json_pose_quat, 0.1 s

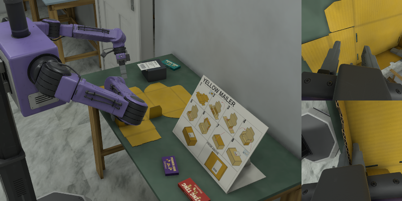R 389 -18 28, 4 22 -97, 99 -14 1, 7. L 563 193 91, -11 -45 -89, -39 -80 46, 45. Base. Camera -231 -1333 1091, 44 70 -56, 84 -54 -1
{"right": {"position": [0.389, -0.018, 0.028], "rotation": [0.072, -0.750, -0.651, -0.087], "gripper": 0.007}, "left": {"position": [0.563, 0.193, 0.091], "rotation": [0.239, 0.949, -0.207, -0.005], "gripper": 0.045}, "base": [0.000, 0.000, 0.000]}

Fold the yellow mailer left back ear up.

{"right": {"position": [0.389, -0.018, 0.023], "rotation": [0.073, -0.751, -0.651, -0.086], "gripper": 0.000}, "left": {"position": [0.600, 0.202, 0.064], "rotation": [0.259, 0.963, -0.074, -0.016]}}
